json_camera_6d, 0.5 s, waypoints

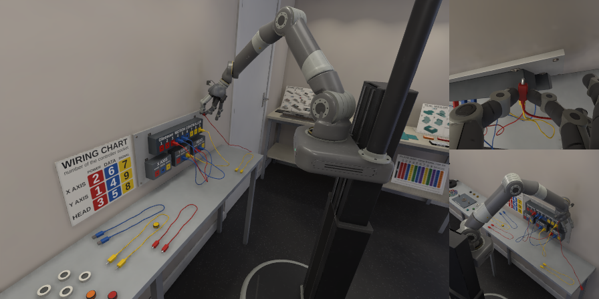R -113 -218 1357, -57 76 31, 55 7 83, 10, tips 0 -20 175, 30 95 176, 0 14 178, -30 95 176. Base. Camera 1523, 6 -91 -41
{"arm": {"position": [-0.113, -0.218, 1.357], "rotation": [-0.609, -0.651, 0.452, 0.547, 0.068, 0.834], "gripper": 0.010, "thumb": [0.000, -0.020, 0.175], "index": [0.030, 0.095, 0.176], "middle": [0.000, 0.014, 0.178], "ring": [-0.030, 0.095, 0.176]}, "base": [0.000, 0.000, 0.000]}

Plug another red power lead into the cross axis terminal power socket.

{"arm": {"position": [-0.115, -0.217, 1.360], "rotation": [-0.606, -0.656, 0.450, 0.548, 0.066, 0.834], "gripper": 0.000, "thumb": [0.000, -0.014, 0.173], "index": [0.030, 0.095, 0.176], "middle": [0.000, 0.004, 0.173], "ring": [-0.030, 0.094, 0.176]}, "base": [0.000, 0.000, 0.000]}
